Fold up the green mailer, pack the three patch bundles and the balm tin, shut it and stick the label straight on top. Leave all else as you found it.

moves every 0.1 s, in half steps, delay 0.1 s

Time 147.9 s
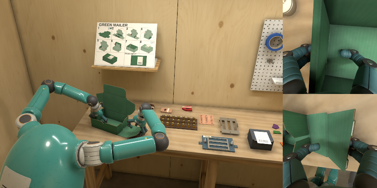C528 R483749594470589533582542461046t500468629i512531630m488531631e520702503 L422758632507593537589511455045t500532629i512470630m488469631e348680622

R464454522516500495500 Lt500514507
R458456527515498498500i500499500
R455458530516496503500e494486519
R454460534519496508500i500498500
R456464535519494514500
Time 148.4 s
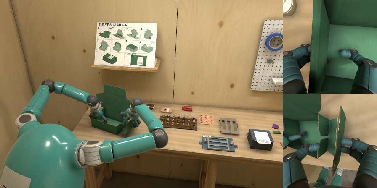C528 R472736601470583547583547470047t500468629i512532631m488532630e519699506 L422758632507593537589511455045t500532629i512470630m488469631e348680622

R459470531518492518500i500498500
R488474519513492519500m500498500
R524480503507494517500 Lt500513507
R563486486501498511500
R588494472496500507500
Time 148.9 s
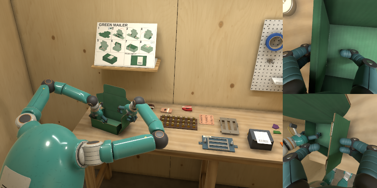C528 R472728603456573552577561479046t500468629i512530631m488531631e520701503 L422758632507593537589511455045t500532629i512470630m488469631e348680622

R596502465i500500501
R594508460i500501500m500501500
R574508464
R549508477
R526506491
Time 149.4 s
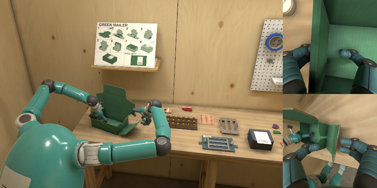C528 R494729593455573551575562478046t500468629i512531631m488531631e522700490 L422758632507593537589511455045t500532629i512470630m488469631e348680622

R513504500
hold
hold
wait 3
R502506507
hold
